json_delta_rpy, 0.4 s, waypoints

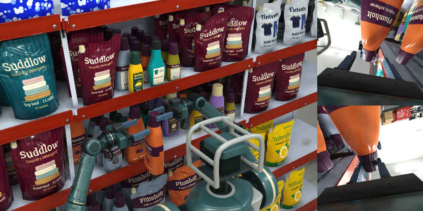R 356 60 1314, -4 100 0, -100 -4 0, 38. L 359 124 1285, 0 -100 6, 100 0 0, 77. Base. Camera -830 854 2121, 73 -50 -47, -56 -83 0

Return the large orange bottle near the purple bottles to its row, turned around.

{"right": {"position": {"x": -0.6, "y": 0.4, "z": 1.9}, "rotation": {"roll": 0.2, "pitch": -0.2, "yaw": 0.0}, "grip": 0.00}, "left": {"position": {"x": -2.7, "y": -3.9, "z": 0.3}, "rotation": {"roll": 0.0, "pitch": 0.0, "yaw": -2.2}}, "base": {"forward": 0.1, "left": 0.0, "turn_left": 0.0}}
